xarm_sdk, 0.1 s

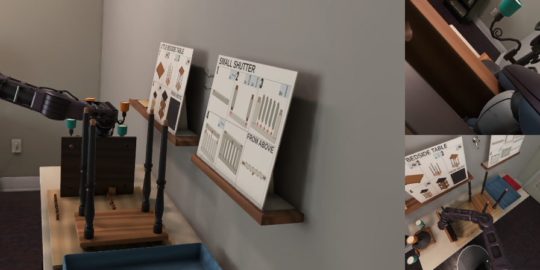R 517 -41 185, 0 -5 -100, -14 99 -5, 10, tips 13 28 104, 17 51 106, 3 50 105, -12 47 103, -23 46 92. Base. Camera 264 -1847 707, 36 91 -23, 93 -35 9
arm.set_servo_cartesian([517.1, -41.3, 184.6, -177.2, -0.2, -172.1])
arm.set_gripper_position(107)
arm.move_thumb(13.3, 27.7, 104.4)
arm.move_index(17.1, 51.2, 106.1)
arm.move_middle(3.0, 49.8, 104.8)
arm.move_ring(-11.8, 47.1, 103.0)
arm.move_little(-22.8, 45.7, 91.7)
base.move(0.0, 0.0, 0.0)

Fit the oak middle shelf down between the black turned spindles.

arm.set_servo_cartesian([518.3, -42.4, 188.2, -177.0, -0.3, -172.5])
arm.set_gripper_position(0)
arm.move_thumb(19.0, 70.1, 76.6)
arm.move_index(16.5, 24.4, 93.0)
arm.move_middle(4.3, 39.3, 99.3)
arm.move_ring(-9.8, 37.2, 98.1)
arm.move_little(-22.0, 44.0, 90.9)
base.move(0.0, -0.3, 0.0)
